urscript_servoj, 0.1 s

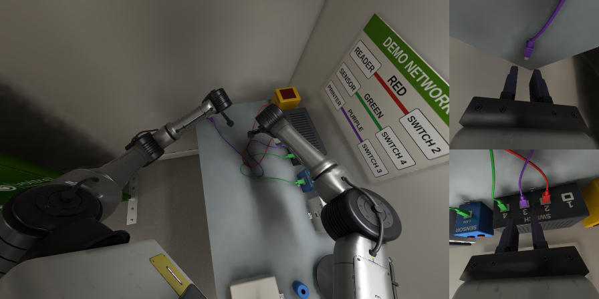R joints 74 -7 -94 60 -132 91 -69, 608 70 128, 40 -33 -85, 64 77 1, 25. L joints 28 32 -23 88 8 -105 91, 547 416 66, 10 49 -87, -98 19 -1, 25. Torso joints 382. Base. Head 40 65. Camera 207 39 709, 32 27 -91, 64 -77 0
servoj([1.2951, -0.1181, -1.6463, 1.0509, -2.3070, 1.5848, -1.2029]) # right
rq_move(187) # right
servoj([0.4862, 0.5520, -0.4070, 1.5437, 0.1379, -1.8314, 1.5868]) # left
rq_move(188) # left
set_torso([0.382])
set_base([0.000, 0.000, 0.0000])
set_head([0.6977, 1.1333])

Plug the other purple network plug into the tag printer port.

servoj([1.3146, -0.1163, -1.6360, 1.0806, -2.2922, 1.6169, -1.1937]) # right
servoj([0.4866, 0.5620, -0.4139, 1.4657, 0.1418, -1.7661, 1.5870]) # left
set_base([0.000, 0.000, 0.0001])
set_head([0.6966, 1.1331])
